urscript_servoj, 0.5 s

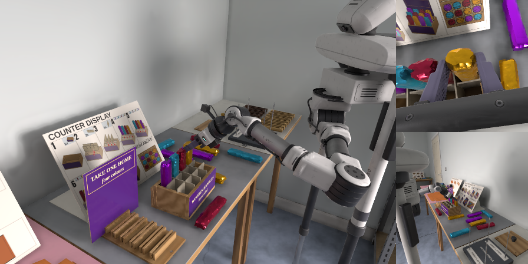R joints -76 82 78 130 107 60 -24, 737 -9 166, 64 -39 -66, -54 -84 -2, 38. Torso joints 585. Base. Camera 819 915 633, -11 -91 -40, -99 10 3
servoj([-1.3245, 1.4318, 1.3564, 2.2752, 1.8748, 1.0419, -0.4135])
rq_move(166)
set_torso([0.585])
set_base([0.000, 0.000, 0.0000])

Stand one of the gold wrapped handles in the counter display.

servoj([-1.3258, 1.4264, 1.3665, 2.2760, 1.8846, 1.0382, -0.4130])
rq_move(131)
set_base([0.000, 0.000, -0.0001])
